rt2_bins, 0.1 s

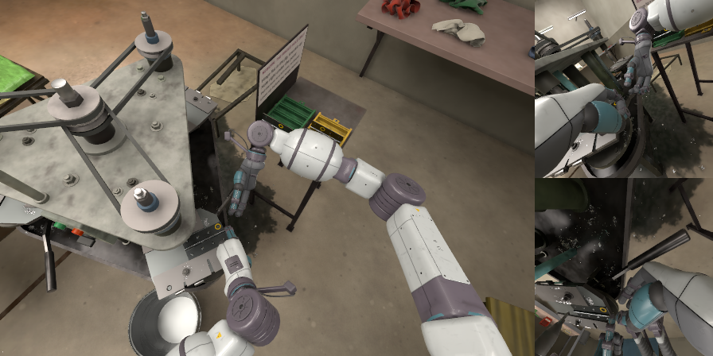R 698 -371 725, -27 96 -4, 1 -4 -100, 14, tips 21 40 153, 30 75 154, 6 75 154. L 619 -251 714, 18 -10 -98, -85 49 -21, 0, tips 45 -96 117, 40 -137 149, 7 -50 80. Base. Camera 512 -158 1461, 18 -44 -88, -85 -52 8

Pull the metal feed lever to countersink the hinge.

0 131 127 132 116 125 126 223 128 128 128 128 128 128 128 128 128 134 137 128 128 128 128 255 128 128 128 128 128 128 128 128 128 128 128 128
